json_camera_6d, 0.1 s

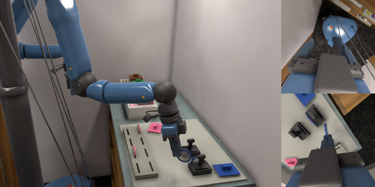R 126 204 851, 22 92 31, -30 37 -88, 3. L -400 -21 1423, -2 92 40, 44 36 -82, 94. Base. Camera 617, 2 -92 -40
{"right": {"position": [0.126, 0.204, 0.851], "rotation": [0.927, -0.099, -0.361, -0.304, 0.367, -0.879], "gripper": 0.003}, "left": {"position": [-0.400, -0.021, 1.423], "rotation": [0.899, -0.155, 0.410, 0.438, 0.364, -0.822], "gripper": 0.094}, "base": [0.000, 0.000, 0.000]}

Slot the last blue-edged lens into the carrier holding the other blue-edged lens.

{"right": {"position": [0.158, 0.210, 0.843], "rotation": [0.971, -0.226, -0.073, 0.023, 0.395, -0.918], "gripper": 0.000}, "left": {"position": [-0.400, -0.021, 1.423], "rotation": [0.899, -0.155, 0.410, 0.438, 0.365, -0.822], "gripper": 0.094}, "base": [0.000, 0.000, 0.000]}
